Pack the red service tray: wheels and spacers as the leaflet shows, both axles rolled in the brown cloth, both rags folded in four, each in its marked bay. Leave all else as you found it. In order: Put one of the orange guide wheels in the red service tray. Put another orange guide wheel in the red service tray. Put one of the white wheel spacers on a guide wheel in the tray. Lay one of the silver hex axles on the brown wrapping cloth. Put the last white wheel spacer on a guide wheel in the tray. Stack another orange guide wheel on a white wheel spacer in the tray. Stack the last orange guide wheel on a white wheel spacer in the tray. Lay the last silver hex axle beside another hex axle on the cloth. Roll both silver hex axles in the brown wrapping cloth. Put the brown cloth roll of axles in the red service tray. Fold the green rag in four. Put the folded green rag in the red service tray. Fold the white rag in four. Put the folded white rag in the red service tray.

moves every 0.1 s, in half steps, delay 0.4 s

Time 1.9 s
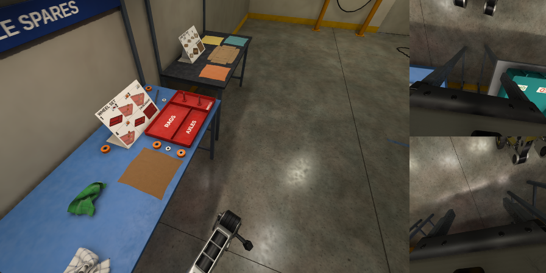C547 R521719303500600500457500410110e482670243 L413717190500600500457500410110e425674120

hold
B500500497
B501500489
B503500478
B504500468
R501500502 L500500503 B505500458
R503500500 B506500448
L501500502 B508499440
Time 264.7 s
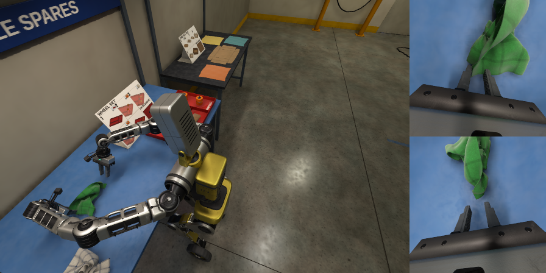C547 R357736390485590459407501536031e428694449 L328746345505593535593508464025e393687302

hold
L500500500500500500497
hold
L500500500500500500497
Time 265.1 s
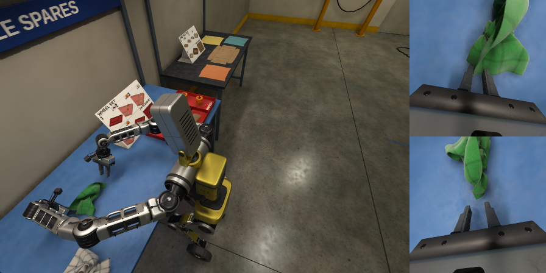C547 R357736390485590459407501536031e428694449 L328746345506593536593508464019e393687302

hold
L500498500500500500494
L501490494500500500494
L502478486500500500495
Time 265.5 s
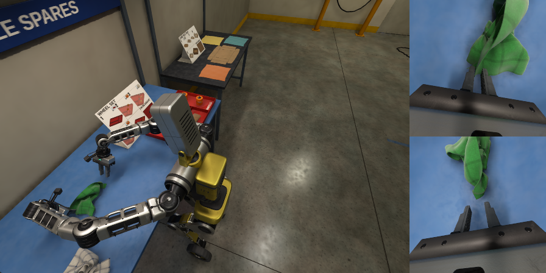C547 R357736390485590459407501536031e428694449 L328746345506593536593508464013e393687302

L504468479
L506460475
L506458472
L505458471
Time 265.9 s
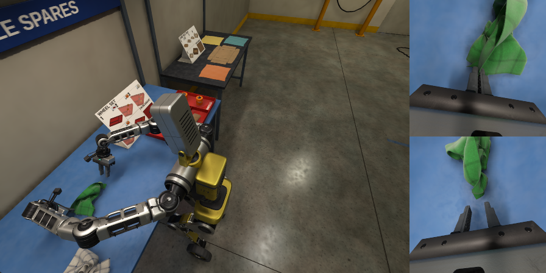C547 R357736390485590459407501536031e428694449 L328745344506593536593508464002e394687302

L506458472
L506458475
L504466479
L502478486
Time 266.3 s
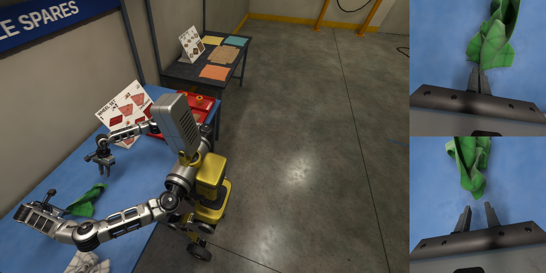C547 R357736390485590459407501536031e428694449 L330736338505593536593508464002e396684298

L502490493
L500496497
hold
hold
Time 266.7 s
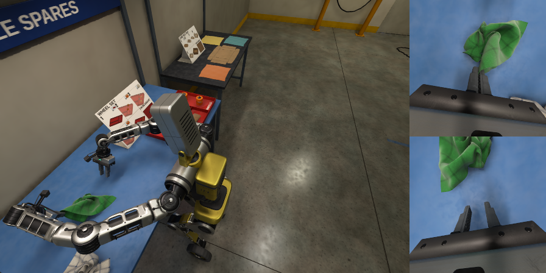C547 R357736390485590459407501536031e428694449 L331728333505593536593509464002e398681296

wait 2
R507500487502502499500
R516502472504504499500
R524504456504506499500
R530506447506506498500
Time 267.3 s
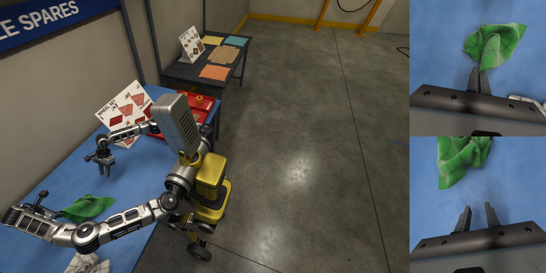C547 R357736390485590459407501536031e428694449 L331727332506593536593508464002e398681296

R533506442506506498500
R533506442505508496500
R534506443505508496500
R534506443506506498500
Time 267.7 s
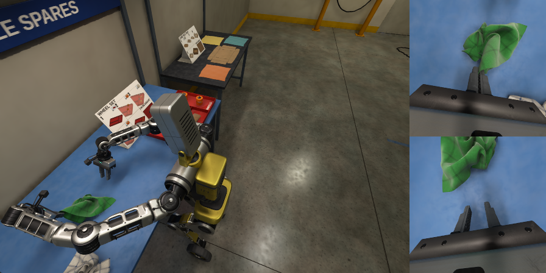C547 R361737385484591462408500539031e428693448 L331727332506593536593508464002e398681296

R531510446506506498500
R527516449506506498500
R517530459503504498500
R508544471502502499500
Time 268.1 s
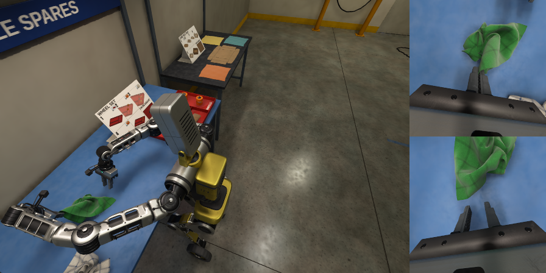C547 R368738372484593467410501544031e427691442 L331727332506593536593508464002e398681296

R502544483
R497532490
R498516497
R499504498
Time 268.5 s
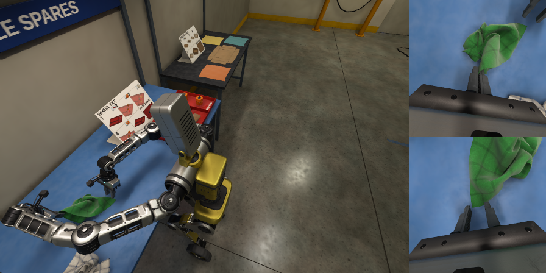C547 R374742361484594471412500547031e427691434 L331727332506593536593508464002e398681296

R500500500
hold
hold
R500502500
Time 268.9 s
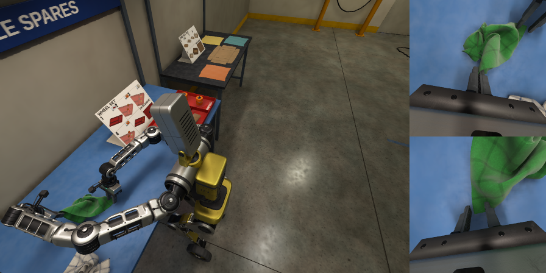C547 R374749359485595471412500548031e427695431 L331727332506593536593508464002e398681296

R500506500
R500506500
R500506500
R500506500
R500506500
R500508500
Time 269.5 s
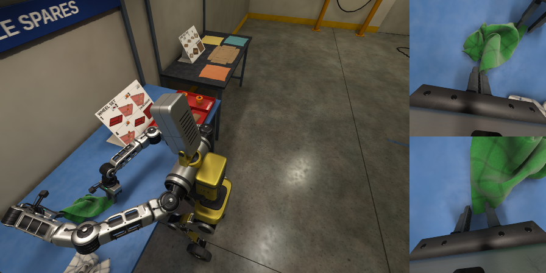C547 R374750359485595471412500548031e427695431 L331727332506593536593508464002e398681296

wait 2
R498506501500500497497
R497506502
R495506504
R494506505500500500497
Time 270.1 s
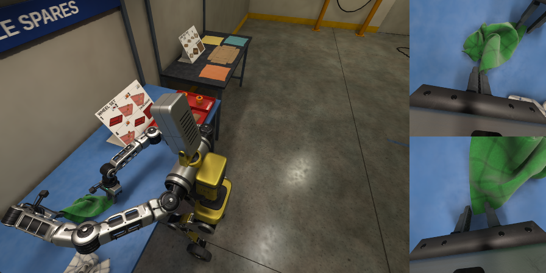C547 R374750359484594471412500548031e427696431 L331727333505593536593508464002e398681296

R494506505
R494506505500500500497
R491504505
R491506505502500499497
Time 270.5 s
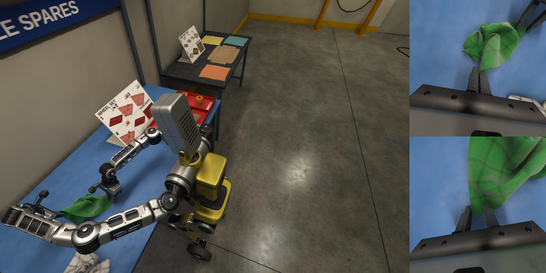C547 R373750359485595471412500548025e427696431 L331727332506593536593508464002e398681296

hold
R498504501500500500497
hold
R498504501500500500497
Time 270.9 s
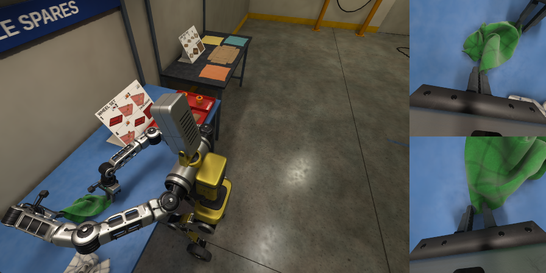C547 R371750360484594471412500548019e427696431 L331727332506593536593508464002e398681296

hold
R501506502502500499497
hold
R500506500499500498497
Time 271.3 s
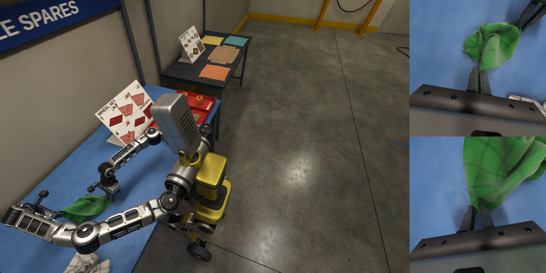C547 R371750360484594471412500548013e427696430 L331727332506593536593508464002e398681296

hold
hold
hold
hold
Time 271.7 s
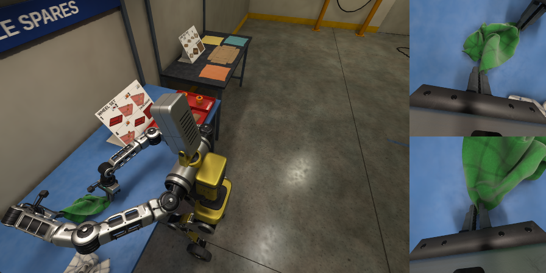C547 R371750360484595472412500548003e427696430 L331727332506593536593508464002e398681296

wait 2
R501502502 L500498500
R502490509502500503500 L504488505500500503500
R501470517504498505500 L509476508498500507500
R502448526503496508500 L516462511497500510500
R504434532505494509500 L519452511499498511500
R504430535507494510500 L520450513499498511500e521478479
R506430534506494511500 L520450513499500511500e522474483
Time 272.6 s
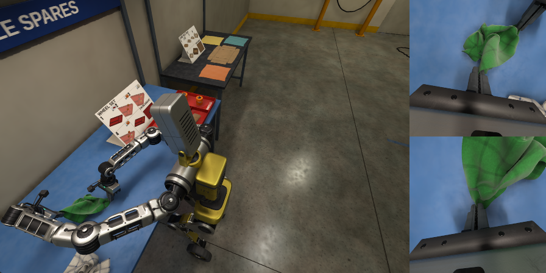C547 R371750361484595472412499548003e427696431 L331726333505593536593509464002e398680295

R504430535506494511500 L519450515499500511500e519480485
R502430536506494511500 L519450515497498510500
R503432533507494510500 L522450516497498510500
R504432535507494510500 L523452517499500511500
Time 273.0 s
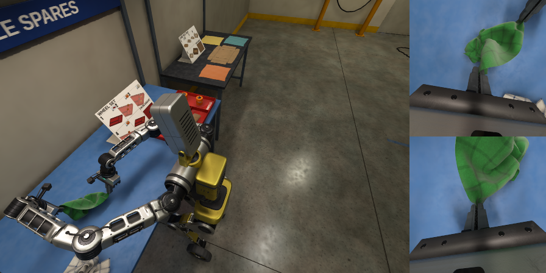C547 R372736367479594474411492544003e427687439 L335716335497594534592516465002e403677290

R505432536506494511500 L523454520498500514500
R506432538506496511500 L524454524501498514500
R507436542507498512500 L525456526501498514500
R507438545505498514500 L527458525501498514500
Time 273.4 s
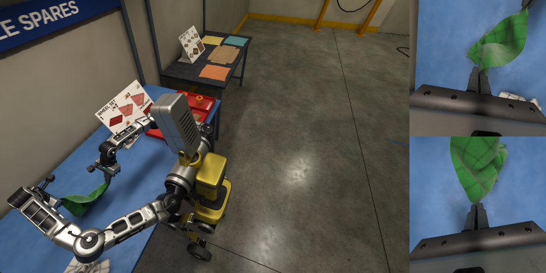C547 R372721375472593477410482539003e430678446 L339705339489594532591523465002e407673288

R509438548505500514500 L526458528501498514500
R511438550507500515500 L526458528501498514500
R511440550507500515500 L526458528499498516500
R509440551507500515500 L526458528501498514500e514480499
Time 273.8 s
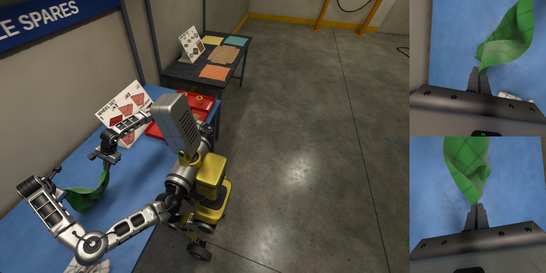C547 R374706383464591481411472535003e434670452 L345695344478592532588532466002e410670285

R508440550508502514500 L526458528501498514500
R509440548508502514500 L528458526501498514500
R511438550507500515500 L528458526502498516500
R511440547505500514500 L526460528501498514500
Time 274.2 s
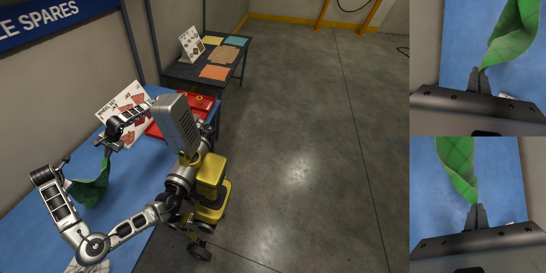C547 R376693394454587484414461534003e439664461 L351686350468589531585542467002e413668284

R509454538506500511500 L521466521500498513500
R505470526503500508500 L514478515499500508500
R501484512 L505490506
R498494504501500502500
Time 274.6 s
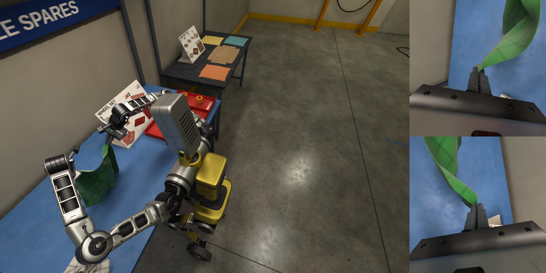C547 R378679405444582489420450532003e446658468 L357677355457585531580552469002e415664285

hold
hold
hold
hold
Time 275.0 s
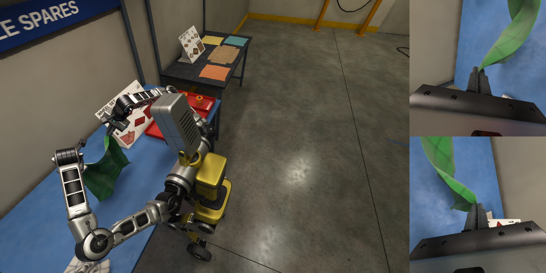C547 R379672411440579491423444530003e450656471 L360672359452582530577557469002e416661286

hold
hold
hold
hold
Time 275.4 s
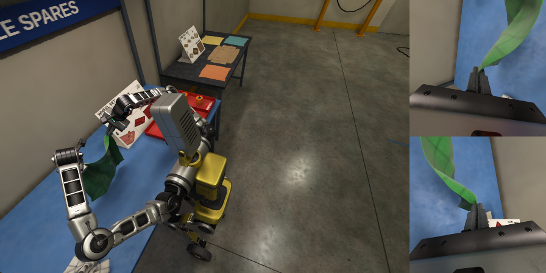C547 R379672411439579491423444530003e450656471 L360672359452582531577557469002e416661286

hold
hold
hold
hold
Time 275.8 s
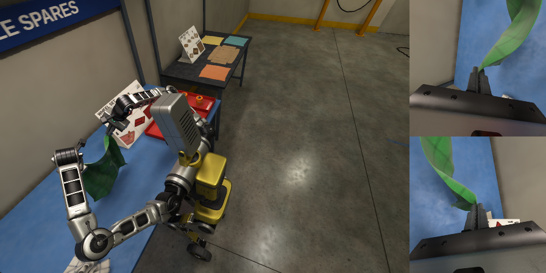C547 R379672411439579491423444530003e450656471 L360672359452582531577557469002e416661286

hold
hold
hold
hold
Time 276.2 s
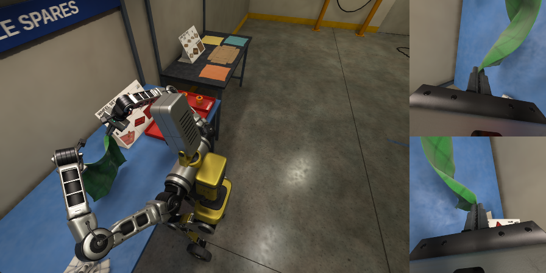C547 R379672411439579491423444530003e450656471 L360672359452582531577556469002e416661286

hold
hold
hold
hold
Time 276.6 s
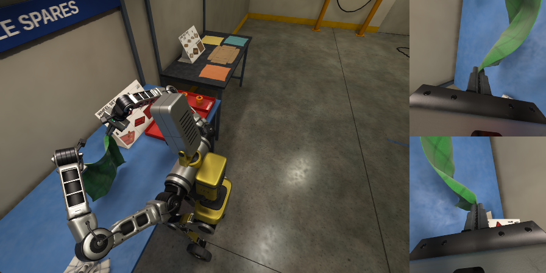C547 R379672411439579491423444530003e450656471 L360672359452582531577557469002e416661286

hold
hold
hold
hold
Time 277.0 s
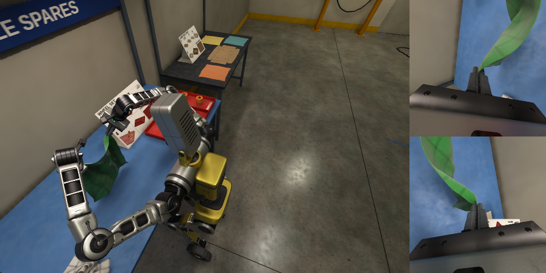C547 R379672411439579491423444530003e450656471 L360672359452582531577557469002e416661286

hold
hold
hold
hold
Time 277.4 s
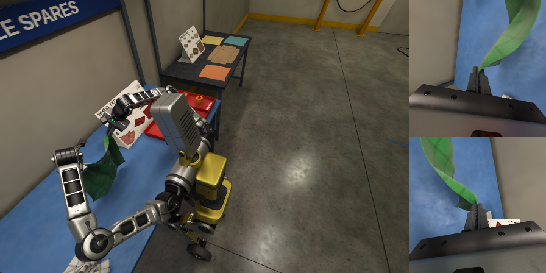C547 R379672411439579491423444530003e450656471 L360672359452582531577557469002e416661286

hold
hold
hold
hold
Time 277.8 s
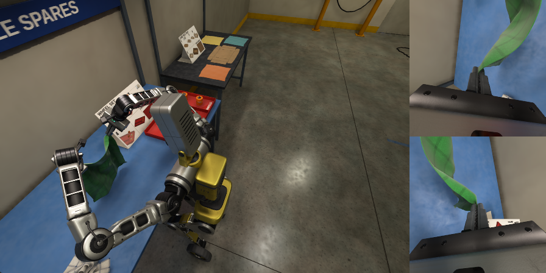C547 R379672411439579491423444530003e450656471 L360672359452582531577557469002e416661286

hold
hold
hold
hold
